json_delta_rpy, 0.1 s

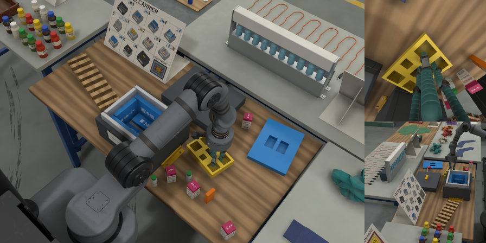R 595 -41 32, 0 0 -100, -23 -97 0, 27. Base. Camera -87 -429 1345, 45 38 -81, 66 -75 2

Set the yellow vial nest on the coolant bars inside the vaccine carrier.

{"arm": {"position": {"x": 0.1, "y": -0.1, "z": 19.2}, "grip": 0.17}}
